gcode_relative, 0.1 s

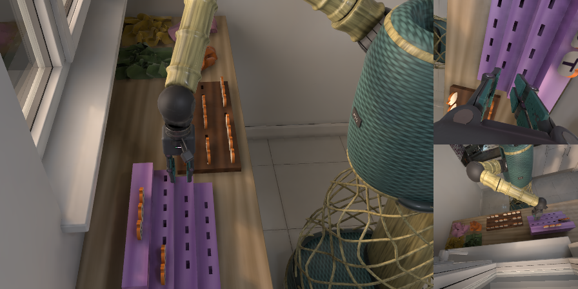R 682 63 155, 1 0 -100, 100 -3 1, 30. Camera 669 877 1026, -7 -72 -69, -100 9 1

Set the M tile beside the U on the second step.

G91 G1 X-5.0 Y-22.8 Z-2.1
